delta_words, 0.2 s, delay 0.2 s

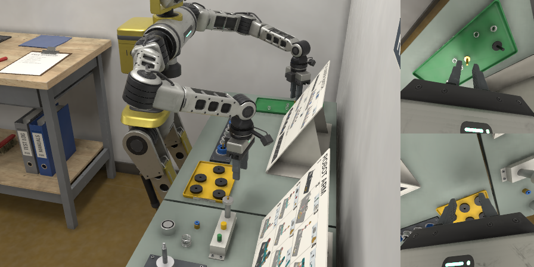R 111 729 1088, 0 100 0, -43 0 -90, 52. L 393 761 1687, 0 100 0, 42 0 -91, 26. Base. Camera 821, -1 48 87, 100 1 0

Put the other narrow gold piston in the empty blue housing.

L left 1 down 17 B500500500
